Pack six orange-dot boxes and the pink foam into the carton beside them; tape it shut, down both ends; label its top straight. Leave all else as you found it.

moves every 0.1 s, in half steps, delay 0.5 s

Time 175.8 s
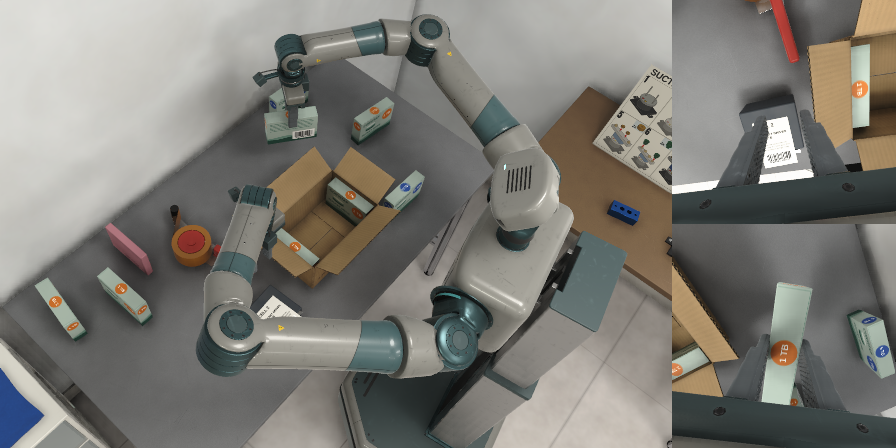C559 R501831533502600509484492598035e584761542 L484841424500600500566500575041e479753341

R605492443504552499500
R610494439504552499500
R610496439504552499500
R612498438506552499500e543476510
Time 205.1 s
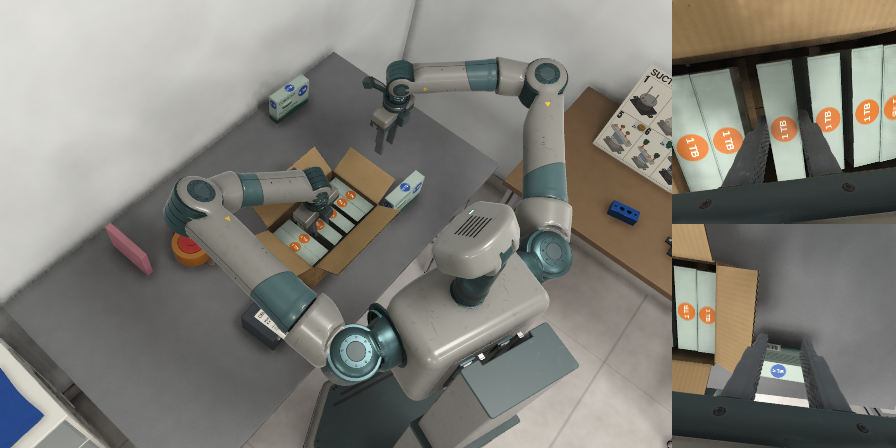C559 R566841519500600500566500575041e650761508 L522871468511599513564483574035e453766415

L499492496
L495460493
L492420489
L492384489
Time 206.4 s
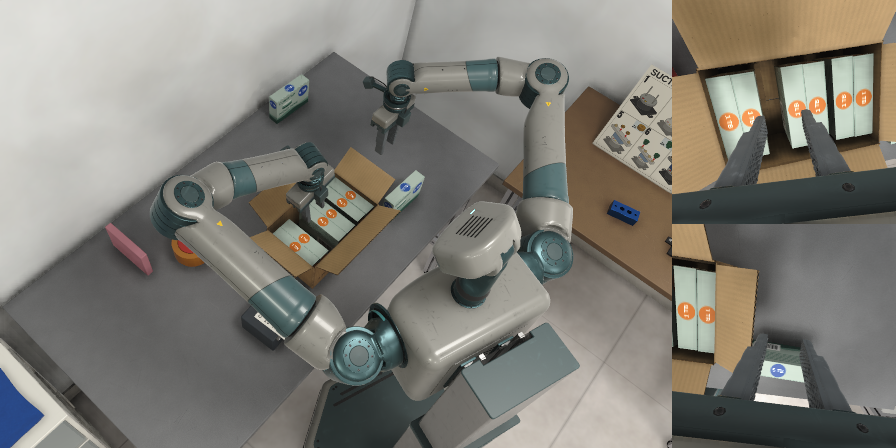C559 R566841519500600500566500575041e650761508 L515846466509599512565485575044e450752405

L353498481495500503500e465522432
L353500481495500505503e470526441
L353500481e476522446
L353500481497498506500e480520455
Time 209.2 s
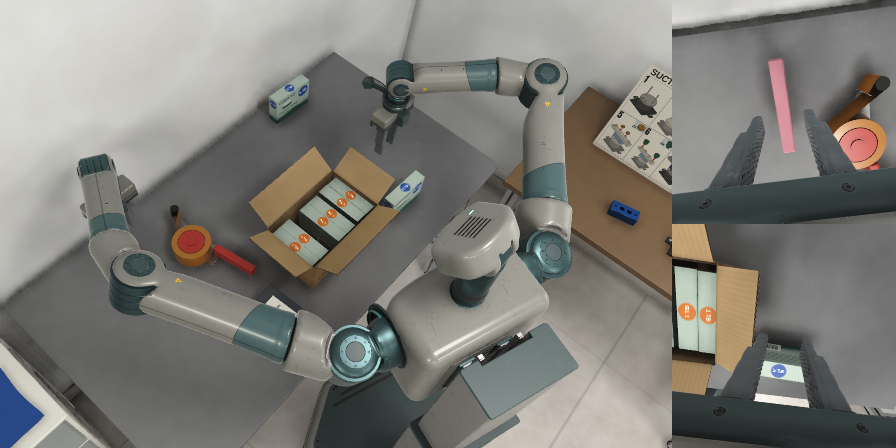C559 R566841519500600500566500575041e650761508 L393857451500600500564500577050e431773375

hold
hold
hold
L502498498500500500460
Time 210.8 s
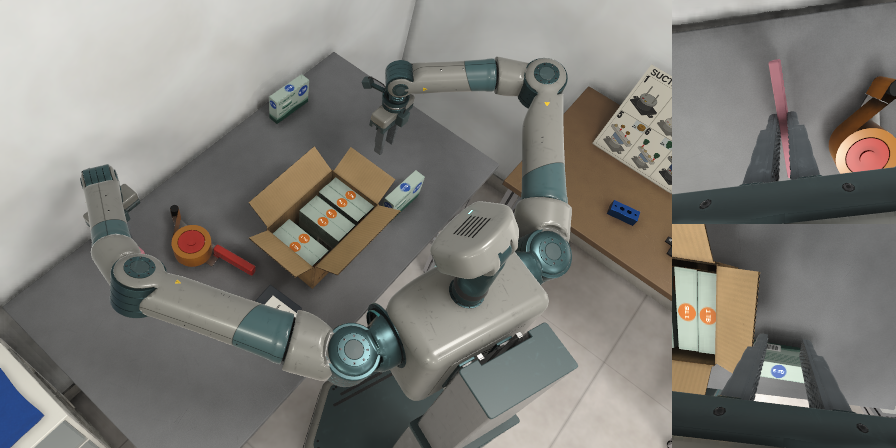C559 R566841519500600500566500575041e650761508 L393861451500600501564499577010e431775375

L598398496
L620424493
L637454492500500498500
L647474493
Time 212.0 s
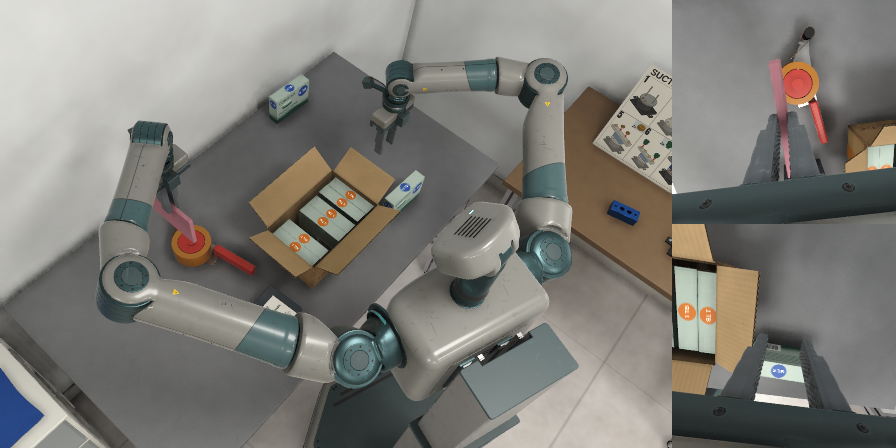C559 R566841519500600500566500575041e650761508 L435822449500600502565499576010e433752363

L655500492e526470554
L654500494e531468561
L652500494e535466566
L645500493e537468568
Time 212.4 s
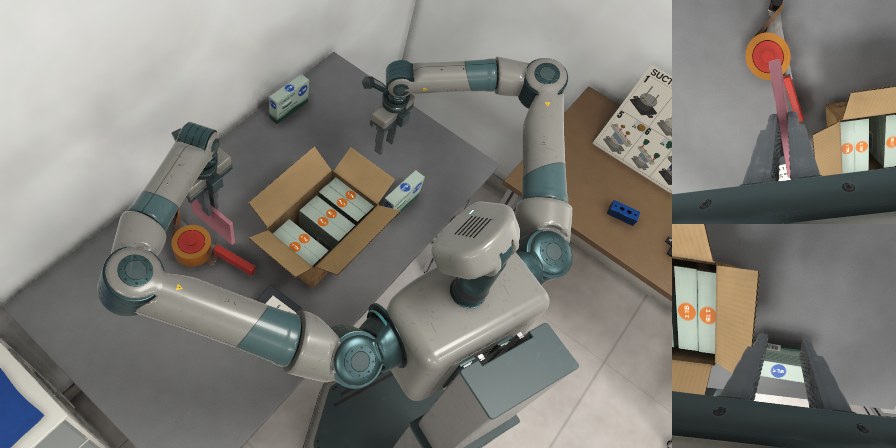C559 R566841519500600500566500575041e650761508 L456822449500600502565498576010e434748364

L606500493501500496500e529478553
L563500495
hold
hold
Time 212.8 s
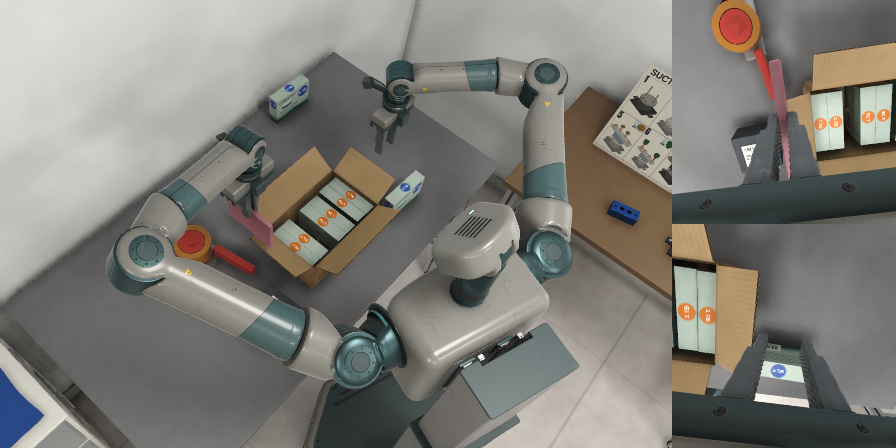C559 R566841519500600500566500575041e650761508 L480822448501600502565498576010e438743372

hold
L500498498
hold
hold
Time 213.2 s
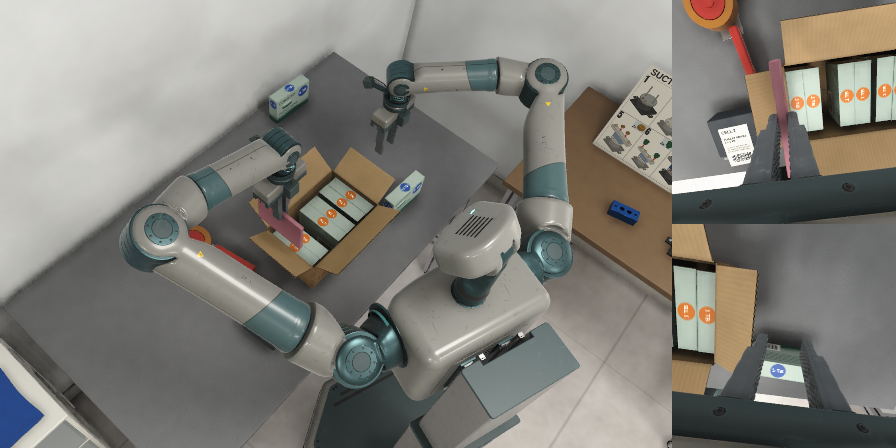C559 R566841519500600500566500575041e650761508 L497822448502600502565497576010e443738380

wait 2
L537498524
L576500549
L607506572500502502500
L616520578e579490625
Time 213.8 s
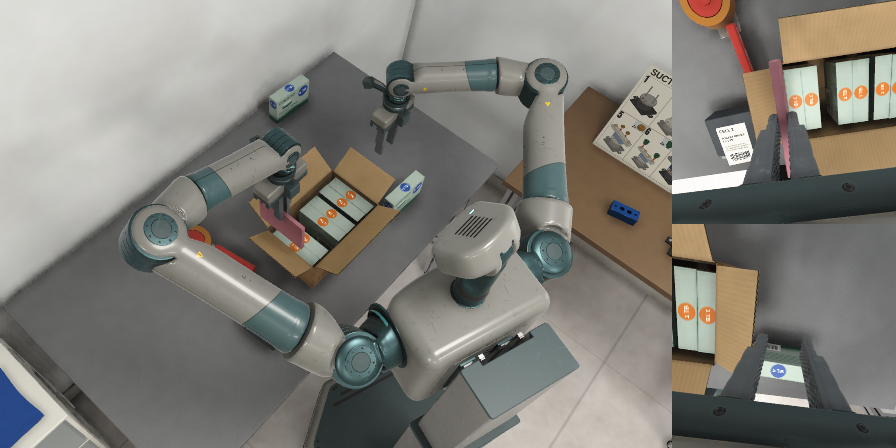C559 R566841519500600500566500575041e650761508 L497822448502600502565497576010e443738380

L596554564e567510611
L569592542
L535622521
L515636506
L504640501e497578548
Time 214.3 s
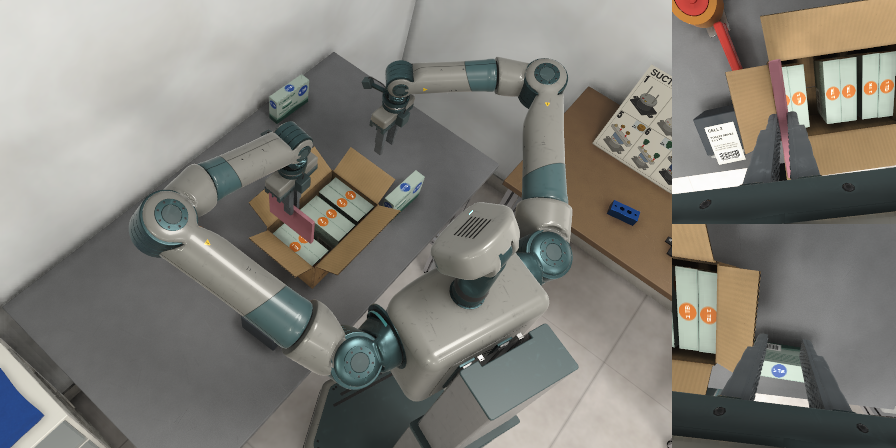C559 R566841518500600500566500575041e650761508 L505823454502600502565497576010e449737390

L500638498e498578542
L501626496502500500500
L501614496
L501590496
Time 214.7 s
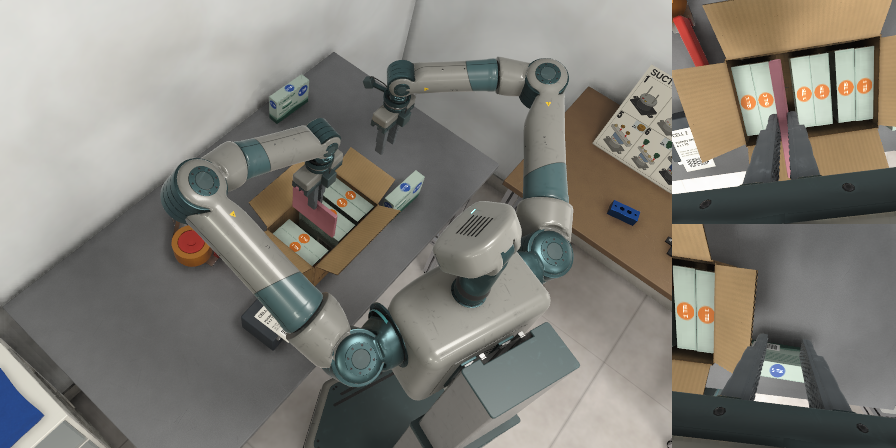C559 R566841519500600500566500575041e650761508 L518837463501600502566498575010e458743409

L501570496
L498542498
L500520498500500500511
L502506500
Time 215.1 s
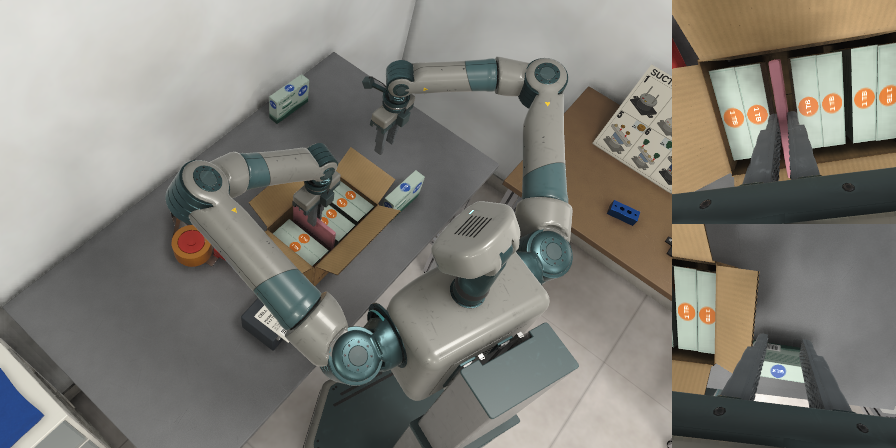C559 R566841519500600500566500575041e650761508 L518856463502600502566497575010e458752414

L504500501
hold
L502492500
L500464498e499476492
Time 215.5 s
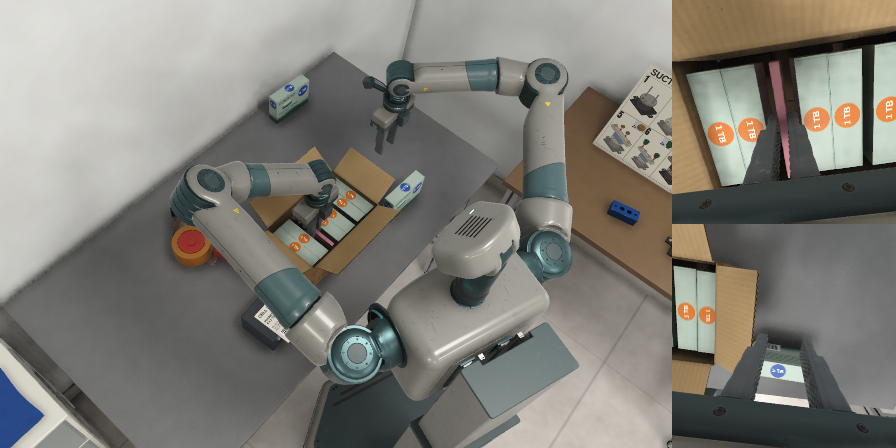C559 R566841519500600500566500575041e650761507 L518869463501600502566497575010e458760417

L499428496e499454482
L499396496e500434472
L499378496500500502500
L499372496497500504500
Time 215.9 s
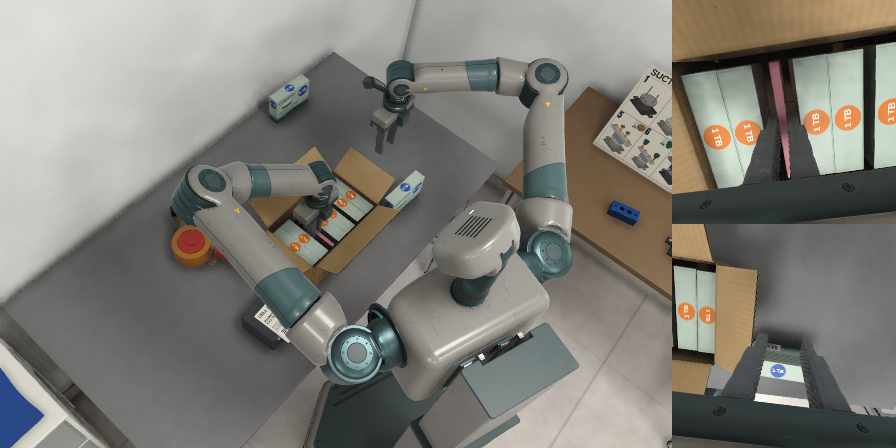C559 R566841519500600500566500575041e650761507 L519870464501600502566497575016e458761418

L501374496495500503500
L501408496
hold
hold
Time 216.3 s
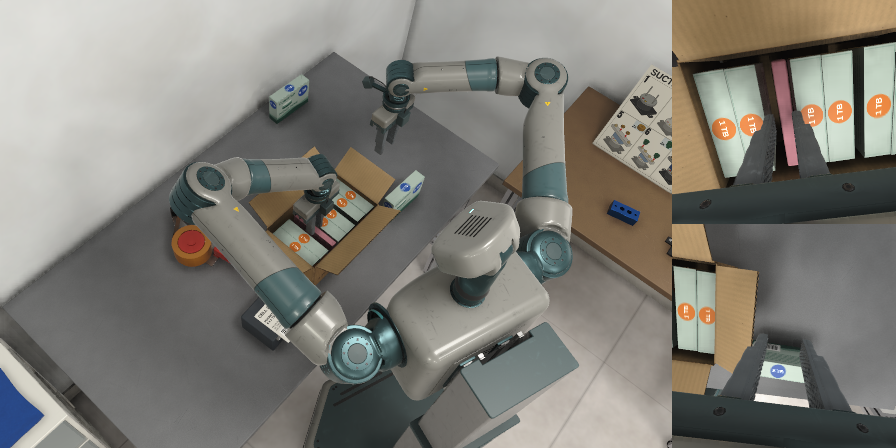C559 R566841519500600500566500575041e650761508 L518862464501600503566497575021e458755416

L498494498
hold
hold
hold
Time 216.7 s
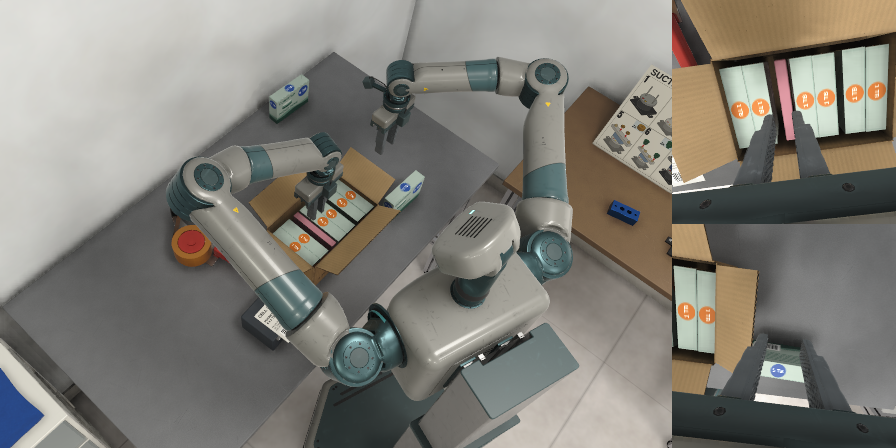C559 R566841519500600500566500575041e650761508 L518843463500600501566499575021e459744411

hold
L499500496
hold
hold
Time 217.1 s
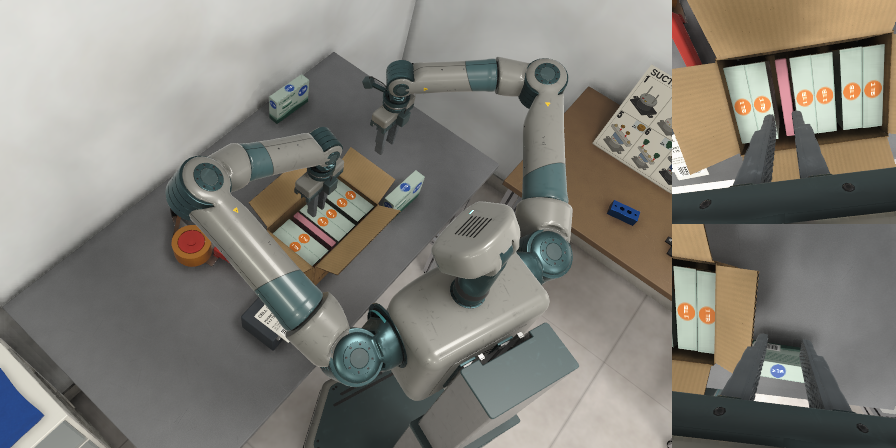C559 R566841519500600500566500575041e650761508 L518840463500600500566500575021e459743410

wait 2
L466502473509500493496
L429504447516500486491e410522394
L398506424523500479500e378538339
L387506415526500477496e376552312
L387506413526500475500e386568295
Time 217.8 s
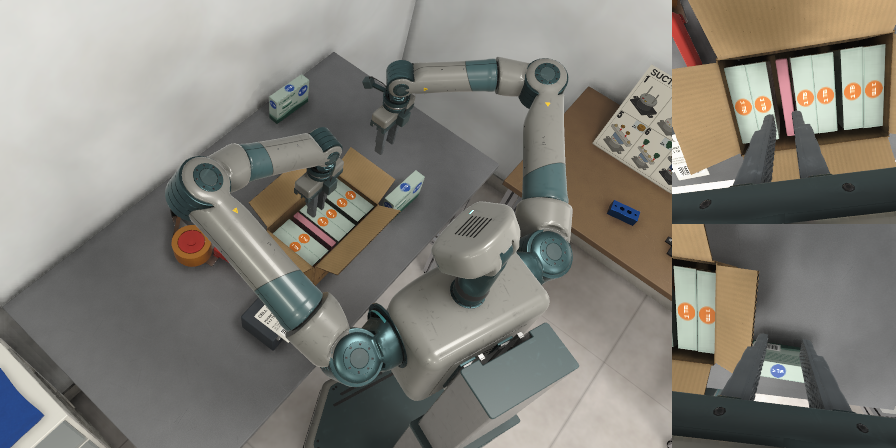C559 R566841519500600500566500575041e650761508 L518841463500600500566500575021e459743410

L389506415526500477494
L389506417526500477500
R501500492502500502540 L393510418523500479500
R490504458508498511540 L407532430521498481500
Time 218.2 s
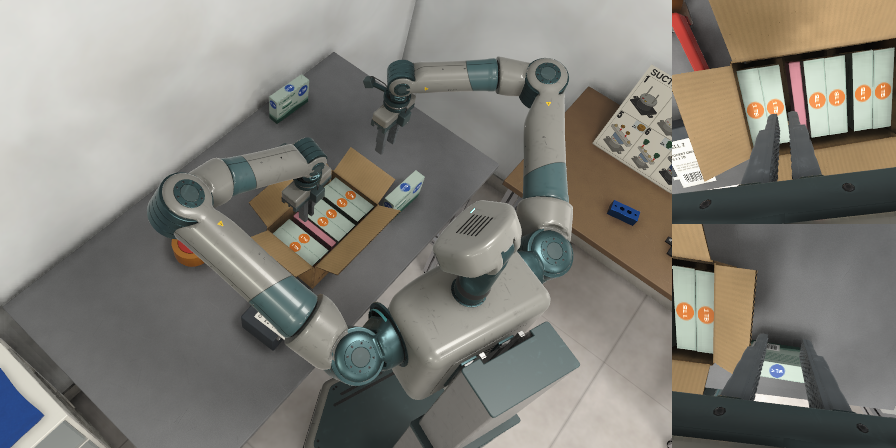C559 R566841519500600500566500575041e650761508 L510841458505600507565491575012e448745397

R476508416517498521540 L431554447516498484500
R466512384524498528540 L470568482
R466522376526500530540 L504562511505500497500e496524516
R470550399521500525518e489518504 L533522539e499488564
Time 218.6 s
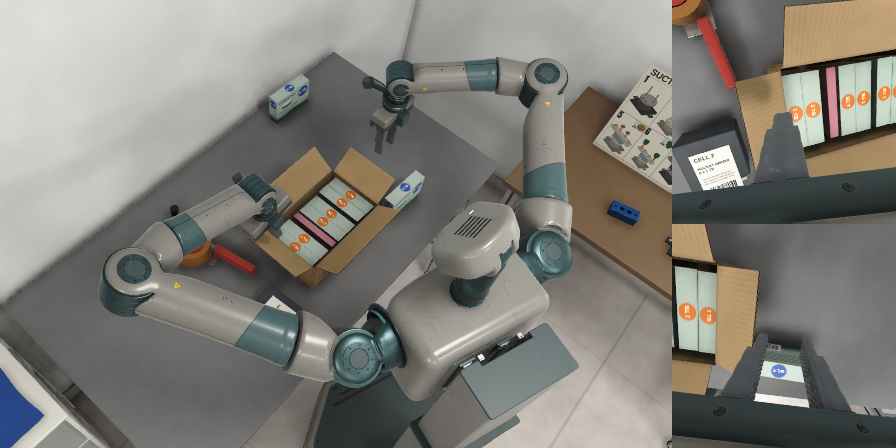C559 R566841519500600500566500575041e650761508 L489842442520595523563469572000e429761353

R476578428512500518500e474538510 L548480556e504466585
R472570443 L559454567e508454594
R462538444 L566452572e515454607
R452492438 L572470577e517462616
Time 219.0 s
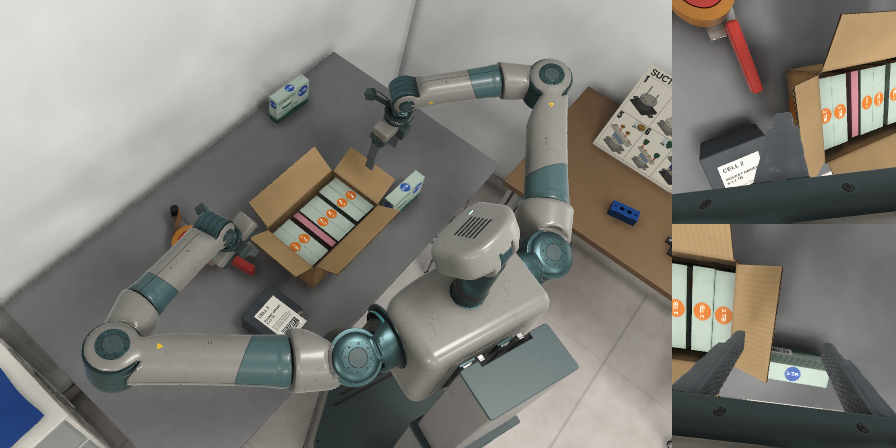C559 R563842509492599508565499576110e653761507 L479849435527591532559458569000e427771337

R447460434 L576494578e522476625
R437456422 L572526573e523494621
R430466415 L561552566e524510613
R428488415 L547578549e519530594
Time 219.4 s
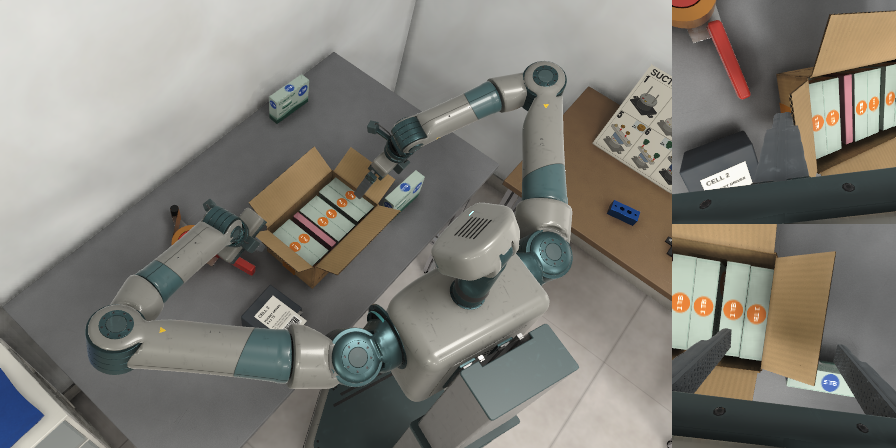C559 R557852494481597517565500576128e647765509 L486849443527591532559458569000e428766352

R429504417 L533588535e513544575
R434530424 L519572519e507540548
R442554429 L509546505e502528525
R454574443 Le501514510
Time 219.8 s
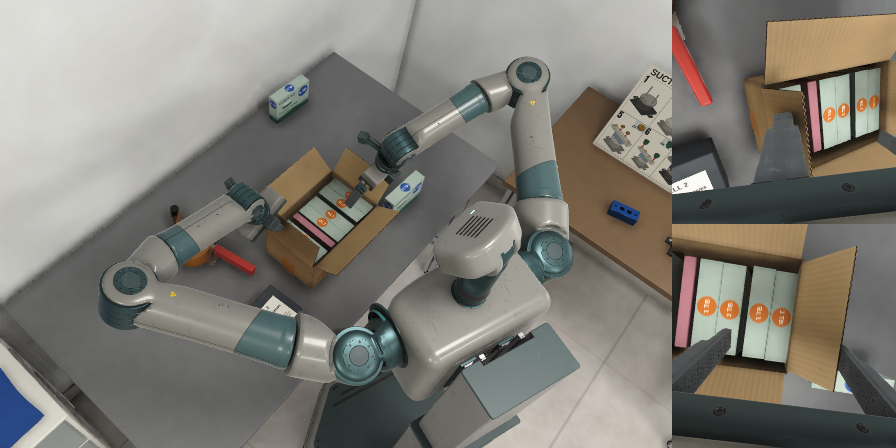C559 R551848486481596518566499575128e637761508 L496848455527591532559459569000e431763366

R466584457
R482568473
hold
hold
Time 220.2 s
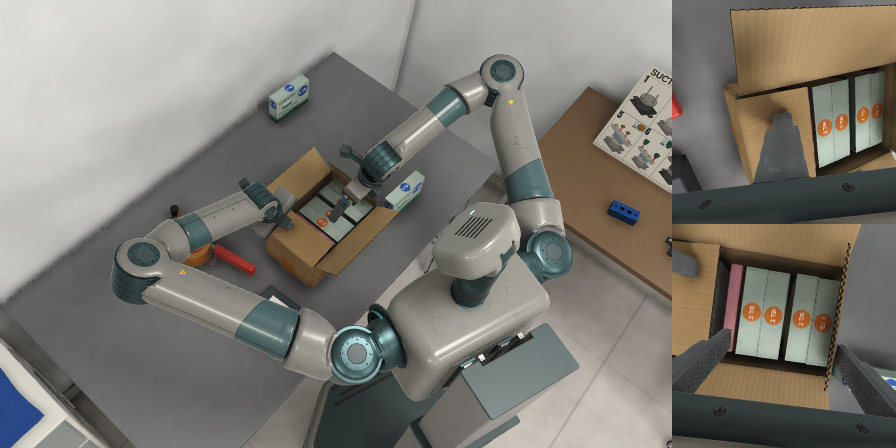C559 R538849471481597517566499575128e616761506 L502861462527591532559458569000e433768380

hold
hold
hold
L488458496
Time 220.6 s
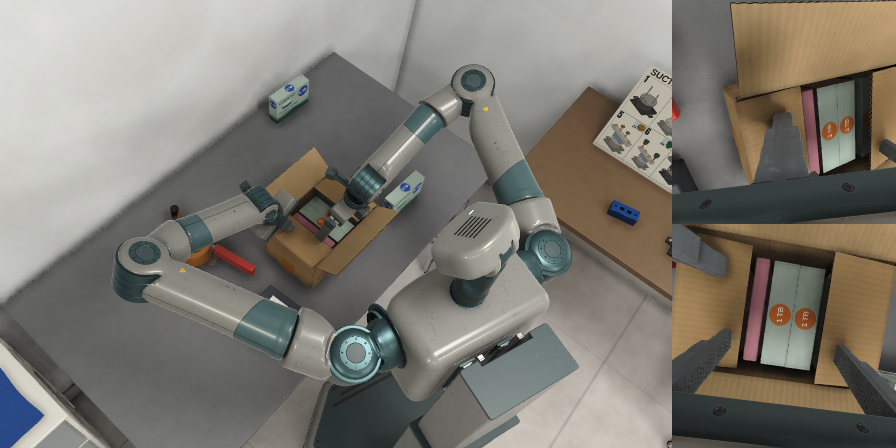C559 R533860465481597517565499576128e607767505 L502862462527591532559458569000e433769380

L475416494
L455384502
L443380516e498450455
L429412546e502470484
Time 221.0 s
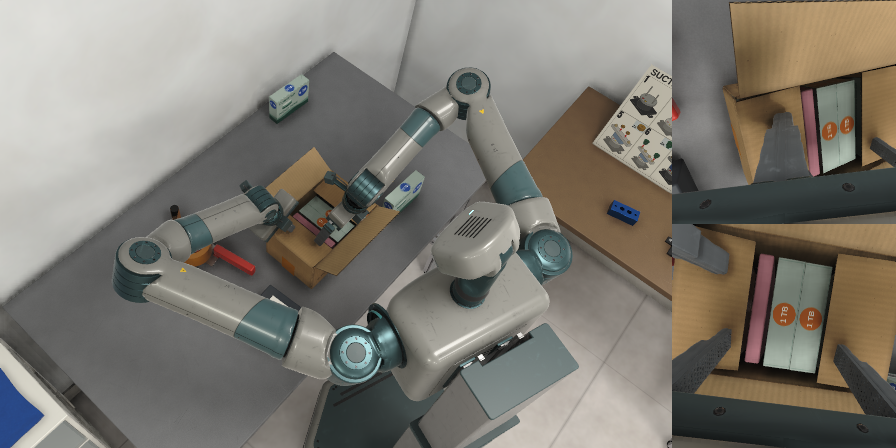C559 R532862464481597517565499576128e606769505 L502862462527591532559458569000e433769380

L418448575e508492517
L411480596e510512542
L412502602e512524556
L424530590e512534558
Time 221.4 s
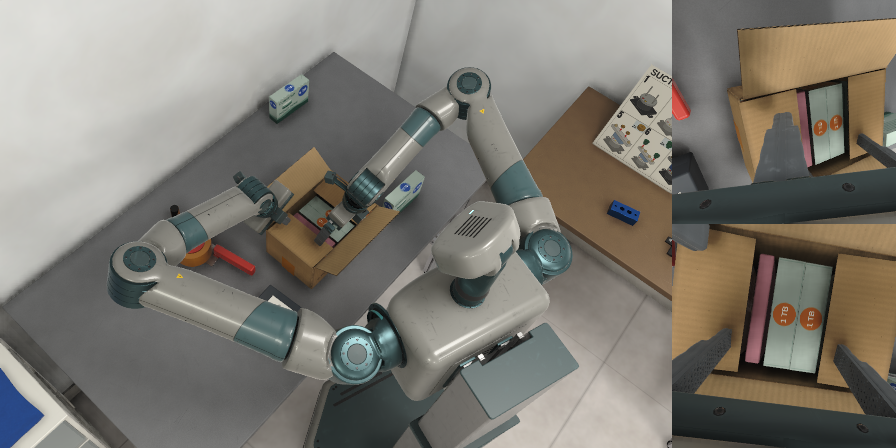C559 R532862464480597517565500576128e607769505 L496848462527591532559458569000e432763373

L446554567
L480570529
L511564496
L537526469
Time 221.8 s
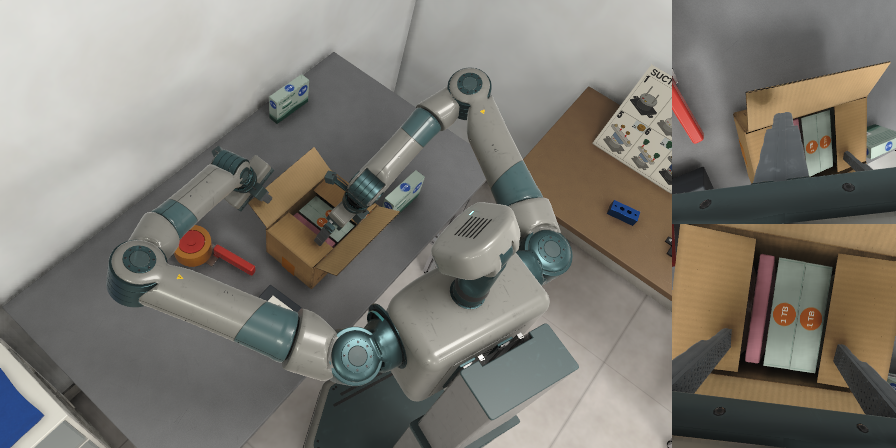C559 R532862464480597517565500576128e607769505 L484841474528591532559458569000e433761375

L553482453
L565454443e500460476
L581460431
L588478426
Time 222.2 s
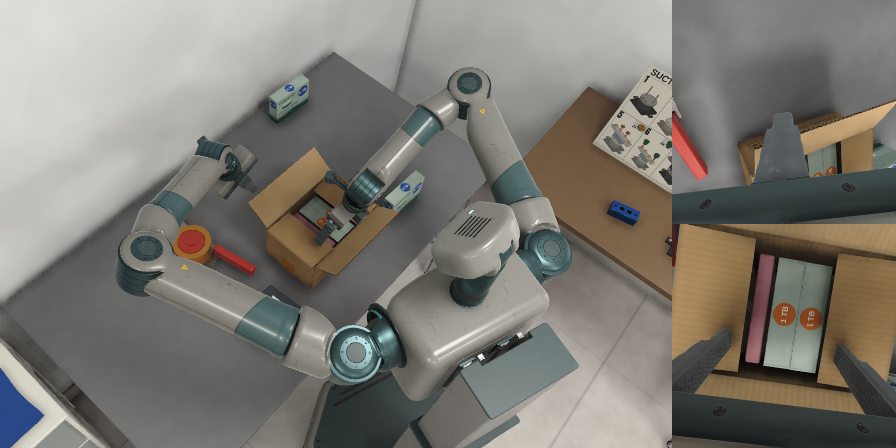C559 R532862464481597517565500576128e607769505 L476851483528591531559458569000e434768383

L588496426
L581522429
R504494501500500500491 L574546436
R512456500 L560570446e500524516
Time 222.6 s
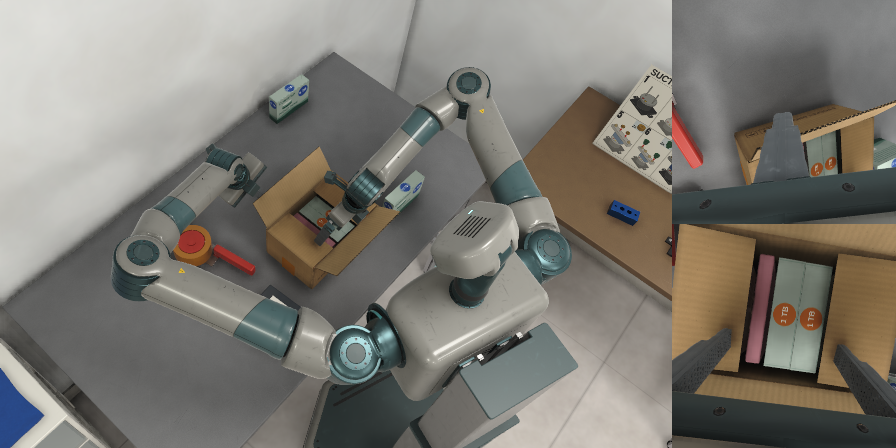C559 R532862464481597517565500576128e607769505 L485847476527591533559457569000e433763378

R523412497500500500476 L547584458e500534524
R546384493498500498500 L530568474
R567380485495500495477 L516542484
R597412474490500488500e579436499
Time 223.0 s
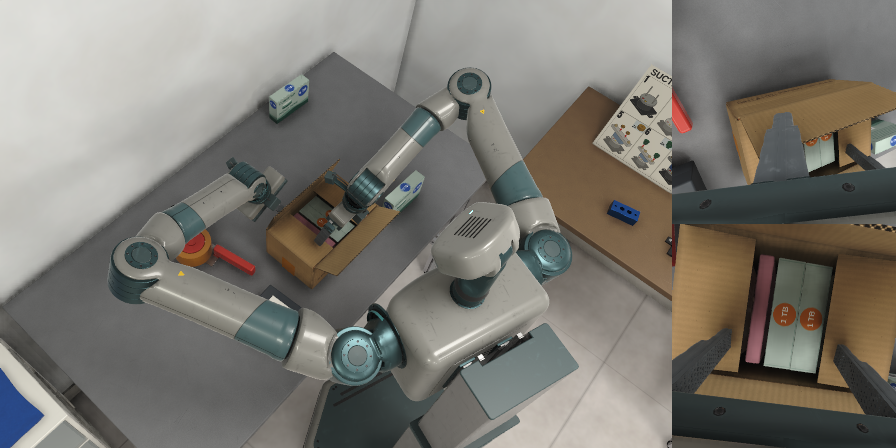C559 R532862464480597517565500576126e607769505 L497848465527591533559458569000e433762376

R625450462484500482478e582460504
R644482454479500477500e588484509 L507504495
R648502453477500474487e583502510
R631528461481500477500
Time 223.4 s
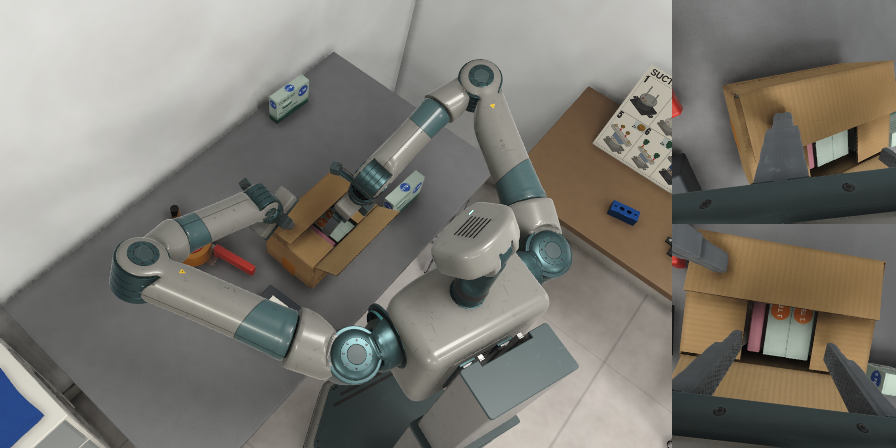C559 R537847464481597516565500576079e613759504 L502858461527590533559457569000e433766378

R605554471484500482500
R556572492490500486500
R510568512
R473530532
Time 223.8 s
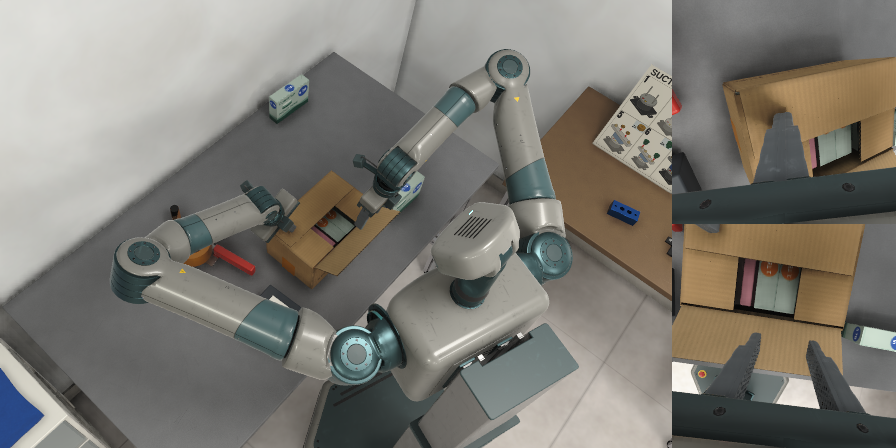C559 R555841458489599509565500576045e623753505 L503859460527591533559458569000e433766379

R451484543
R435456557e489476494
R421456567e479478493
R416478575e470492496
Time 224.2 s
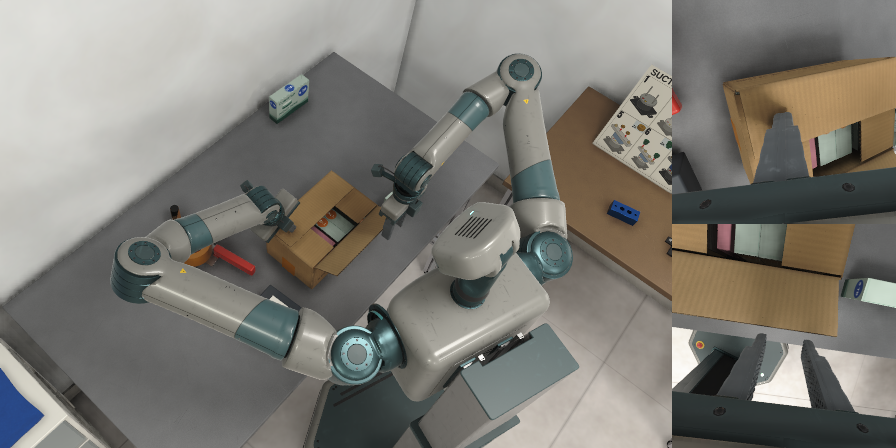C559 R569850455499600500565500576044e632761508 L503859460527591532559458569000e433766379

R416498575e462508498
R423526570e455528502
R432550561e453540503 L498496498
R446574549 L488470488
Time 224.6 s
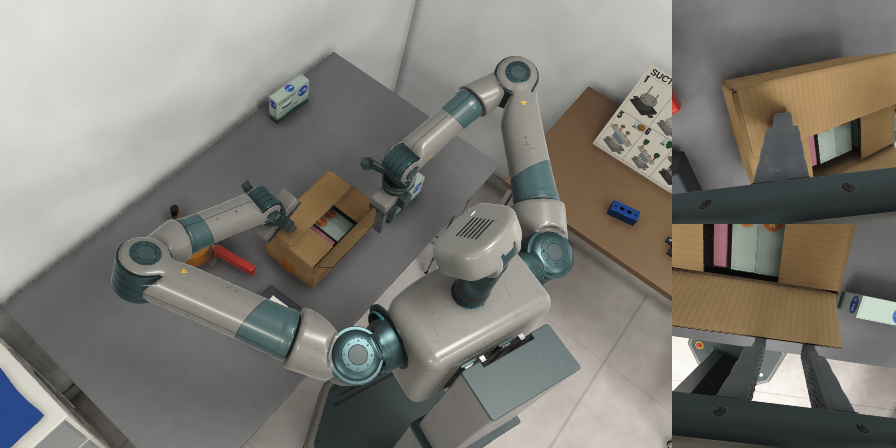C559 R561847462500600500565500576044e630759507 L503859460527591532559458569000e433766379

R463586535 L477440478
R479570519 L466416469
R493538509 L463404462
R502486500 L463398462e493460424
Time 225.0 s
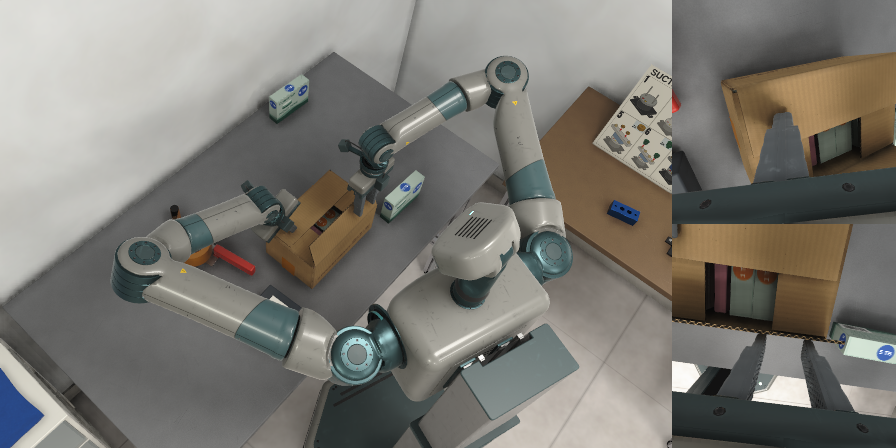C559 R548849474501600499565500576044e624762507 L503859460528591532559458569000e433766379

R507444497 L467402465
R509414493 L475428476
R511402492
R511396492 L497484493
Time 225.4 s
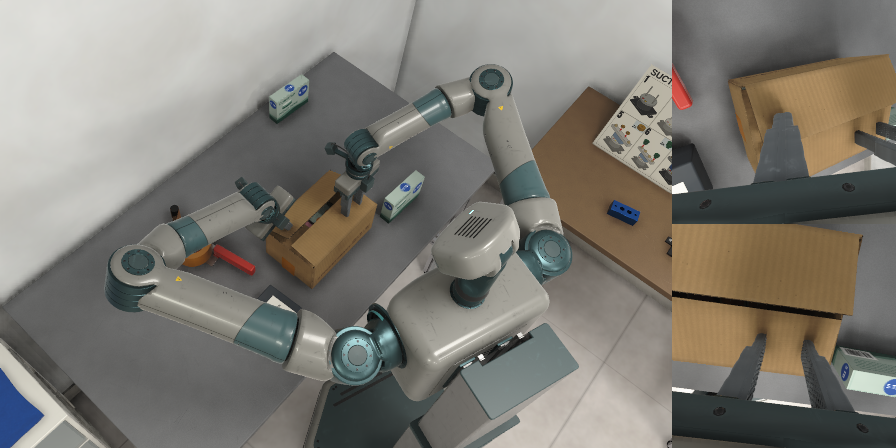C559 R543860478501600500565500576044e619770508 L499848456527591532559458569000e431762370

R513400492e520442489
R511426492e514454490
hold
hold
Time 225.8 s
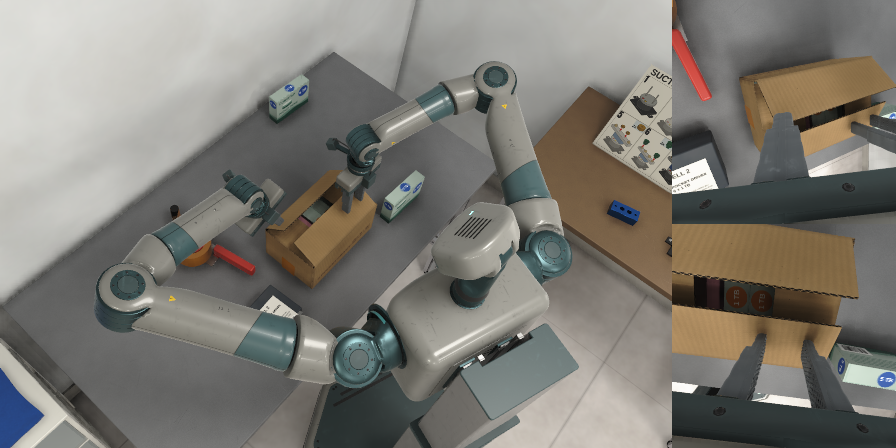C559 R544852477500600500565500576044e621766508 L494836452527591532559458569000e431758361

hold
R502498500
hold
hold
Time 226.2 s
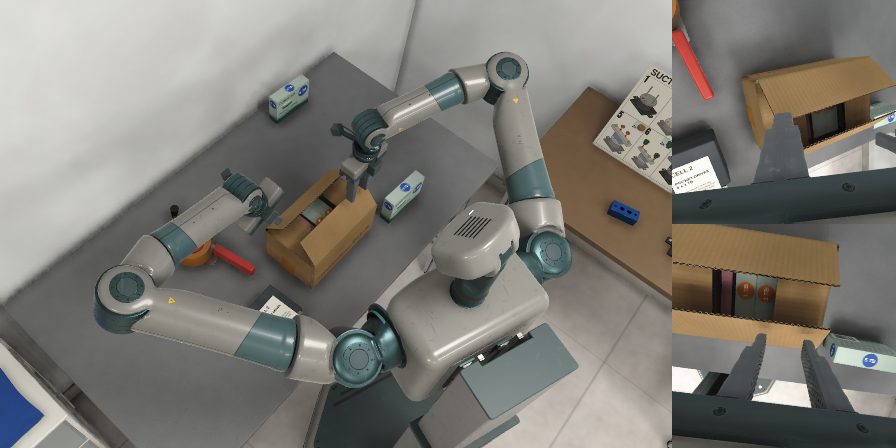C559 R545837476500600500565500576044e624755506 L494835452527591532559458569000e431757360

hold
R502496498 L504498501
hold
hold
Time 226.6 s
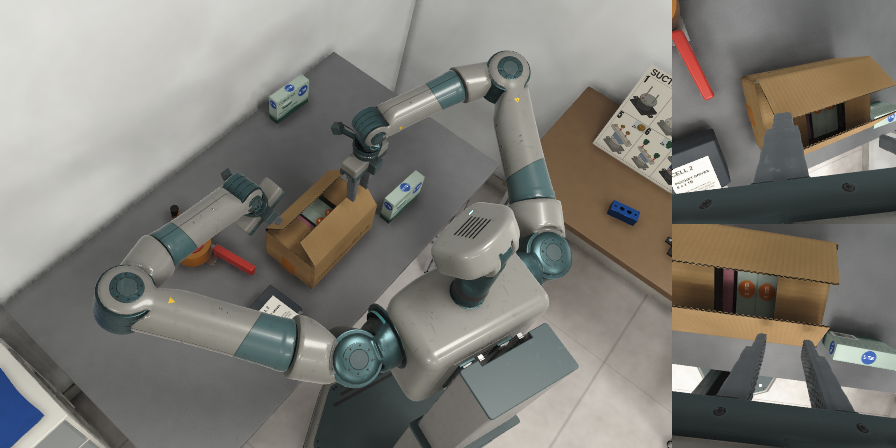C559 R545836476500600500565500576044e624755506 L494835452527591532559458569000e431757360

hold
L504498499
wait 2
B498502504
B494507516
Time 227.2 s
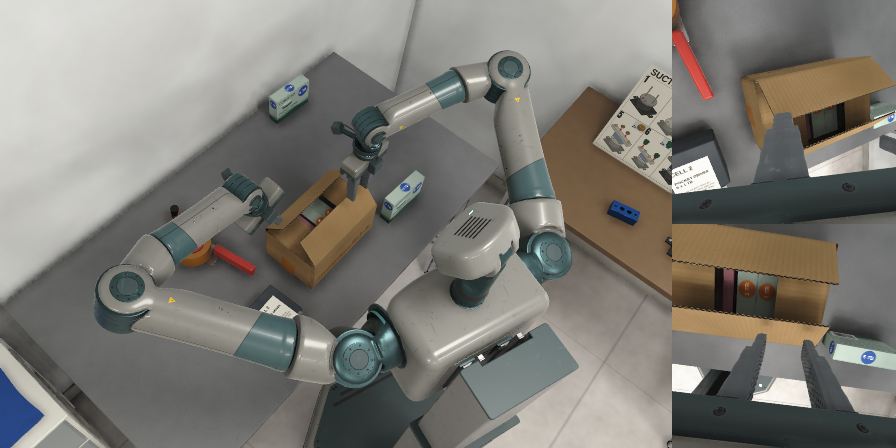C559 R545836476500600500565500576044e624755505 L494835452527591532559458569000e431757360

B487514533
R497496492500500500500 B479520549
B474525561
B471528568
B470529570
B471528566
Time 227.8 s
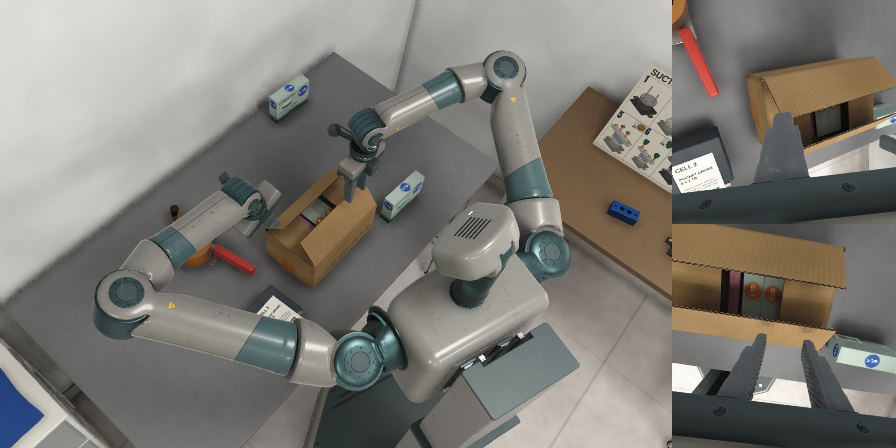C559 R542836473500600500563501578044e621755505 L491836448526591532557458571000e430757356

B476524558
B482518545
B489511529
hold
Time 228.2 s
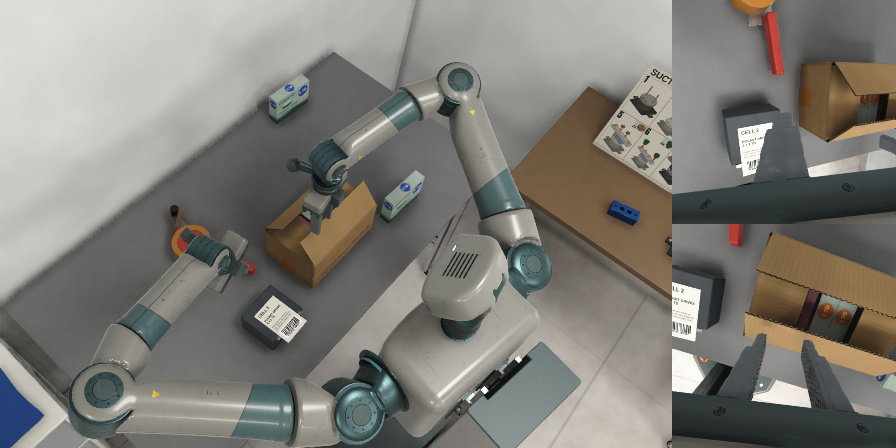C559 R515836442500600500546500589044e586755489 L471835406519591538542458580000e431757303

hold
hold
hold
hold
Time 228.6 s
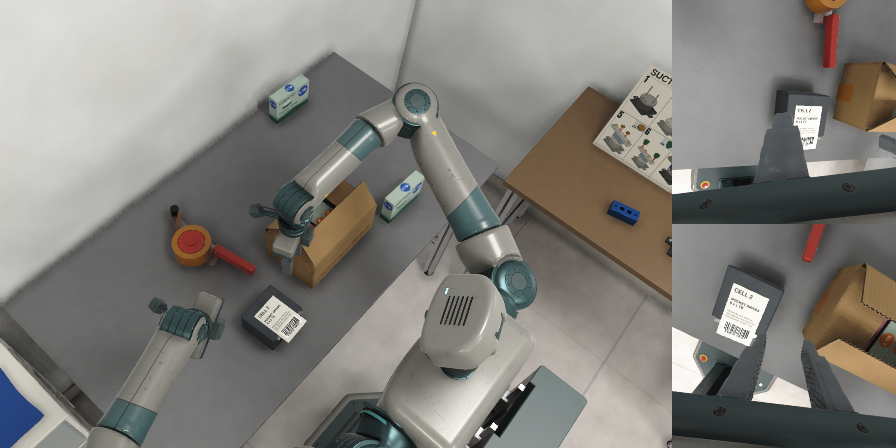C559 R503836420500600500534500594044e568755478 L463835379514590540531457585000e436757275

hold
hold
hold
R474524525500504500500
